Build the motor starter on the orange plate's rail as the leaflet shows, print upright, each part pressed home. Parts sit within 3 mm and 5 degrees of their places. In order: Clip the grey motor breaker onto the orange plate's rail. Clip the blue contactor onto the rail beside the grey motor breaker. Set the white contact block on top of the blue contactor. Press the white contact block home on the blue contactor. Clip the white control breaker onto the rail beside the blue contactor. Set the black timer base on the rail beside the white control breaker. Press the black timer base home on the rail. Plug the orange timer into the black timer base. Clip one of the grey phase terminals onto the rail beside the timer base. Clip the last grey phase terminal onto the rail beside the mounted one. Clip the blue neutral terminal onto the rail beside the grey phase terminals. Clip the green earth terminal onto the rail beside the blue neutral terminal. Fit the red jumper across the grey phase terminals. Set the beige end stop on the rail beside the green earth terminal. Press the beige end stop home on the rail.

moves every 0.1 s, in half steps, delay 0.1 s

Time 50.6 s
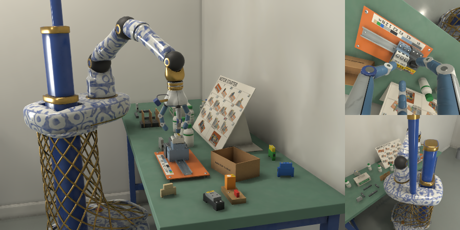C513 R502592586501600500481501598055t500477647i536521646m464520647e453499645

R498514501
R498514501
R498514501
R499520503
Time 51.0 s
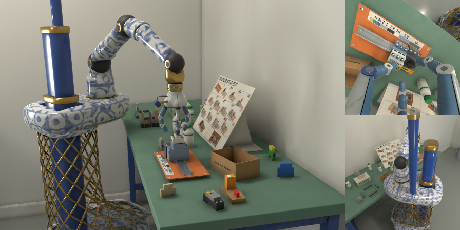C513 R502594589500600499480501598055t500478646i536521646m464520647e454498646

R499524503t500499502
R499526503t500497503
Rt500496504
Rt500493505
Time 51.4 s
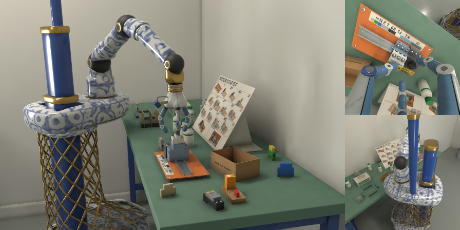C513 R502595588501600497480503598053t500479645i536521646m464520647e454498646

R498516505t500491506
R498506505t500489506
R499492503505500502500t500488504
R498478501t500489502
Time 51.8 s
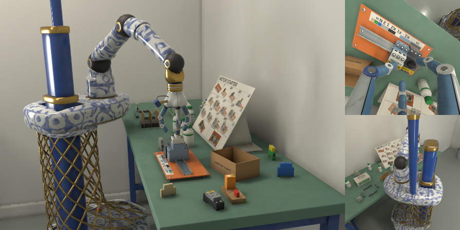C513 R502594589501600497480503598055t500478649i536521646m464520647e454498647

R500480500t500496498
Rt500506496
R500498500t500508497
Rt500507498
